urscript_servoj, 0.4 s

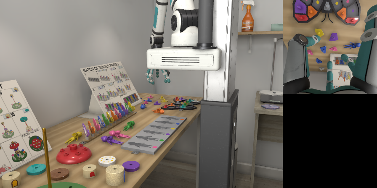R joints 51 34 121 0 25 -89, 337 -339 144, 0 0 -100, 78 63 0, 78, tips 0 -54 147, 113 -37 129, 26 36 147, -26 35 147, -113 -37 129. Torso joints 765. Base. Camera -257 1154 407, 42 -88 -21, -91 -42 -2
servoj([0.8835, 0.5864, 2.1101, -0.0065, 0.4440, -1.5538])
rq_move(128)
set_thumb([0.000, -0.054, 0.147])
set_index([0.113, -0.037, 0.129])
set_middle([0.026, 0.036, 0.147])
set_ring([-0.026, 0.035, 0.147])
set_little([-0.113, -0.037, 0.129])
set_torso([0.765])
set_base([0.000, 0.000, 0.0000])

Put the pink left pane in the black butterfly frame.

servoj([0.8254, 0.6381, 2.0713, 0.0079, 0.4296, -1.6815])
rq_move(184)
set_thumb([0.000, -0.036, 0.146])
set_middle([0.015, 0.020, 0.146])
set_ring([-0.014, 0.020, 0.146])
set_little([-0.113, -0.036, 0.129])
set_base([0.000, 0.000, 0.0007])
